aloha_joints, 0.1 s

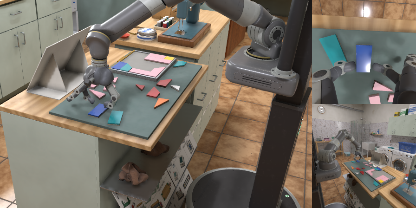R joints -53 56 -18 73 0 61 10, 567 456 44, 4 0 -100, 99 11 4, 43, tips 0 -34 158, 30 119 162, 0 32 160, -30 124 157. Torso joints 780. Base. Camera -215 1496 756, 40 -78 -48, -88 -48 5
[-0.925, 0.975, -0.309, 1.269, 0.001, 1.070, 0.172, 0.29, 0.000, -0.034, 0.158, 0.030, 0.119, 0.162, 0.000, 0.032, 0.160, -0.030, 0.124, 0.157, 0.780, 0.000, 0.000, 0.000]

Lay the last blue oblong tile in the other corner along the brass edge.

[-0.926, 0.977, -0.305, 1.269, 0.007, 1.057, 0.176, 0.28, 0.000, -0.034, 0.158, 0.030, 0.123, 0.159, 0.000, 0.032, 0.160, -0.030, 0.125, 0.157, 0.780, 0.000, 0.000, 0.000]
